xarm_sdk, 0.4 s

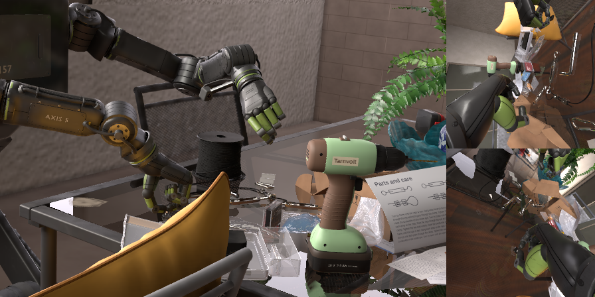R 554 -21 7, 3 4 -100, 38 92 5, 0, tips 17 37 106, 20 54 108, 6 45 63, -10 43 56, -22 42 51. L 610 249 119, 56 24 -80, -47 88 -6, 13, tips 17 -27 106, 17 -67 107, 7 -43 74, -10 -40 66, -21 -40 59. Camera 1436 -1062 481, -57 78 -24, 80 60 7
right.set_servo_cartesian([554.3, -21.3, 7.0, 177.0, 0.8, 157.4])
right.set_gripper_position(0)
right.move_thumb(17.4, 36.7, 105.6)
right.move_index(19.7, 54.0, 107.6)
right.move_middle(6.4, 44.6, 62.8)
right.move_ring(-10.0, 43.2, 55.8)
right.move_little(-21.8, 41.8, 51.2)
left.set_servo_cartesian([609.8, 249.3, 118.9, -175.8, 37.1, -149.7])
left.set_gripper_position(116)
left.move_thumb(17.1, -27.2, 106.2)
left.move_index(17.2, -67.3, 107.4)
left.move_middle(6.5, -43.3, 73.9)
left.move_ring(-10.1, -39.9, 66.0)
left.move_little(-21.3, -39.6, 59.0)

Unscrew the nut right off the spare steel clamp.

right.set_servo_cartesian([555.4, -18.9, 4.5, 177.4, 0.4, 193.1])
right.move_thumb(18.1, 42.1, 103.1)
right.move_index(20.3, 48.8, 104.8)
right.move_middle(6.4, 44.7, 62.7)
right.move_ring(-10.1, 43.4, 55.6)
right.move_little(-21.3, 41.3, 51.5)
left.set_servo_cartesian([609.9, 249.4, 118.8, -175.8, 37.0, -149.7])
left.set_gripper_position(120)
left.move_thumb(17.1, -26.6, 106.1)
left.move_index(17.3, -67.9, 107.6)
left.move_middle(6.6, -43.6, 73.3)
left.move_ring(-10.2, -40.6, 65.4)
left.move_little(-21.7, -39.6, 58.3)
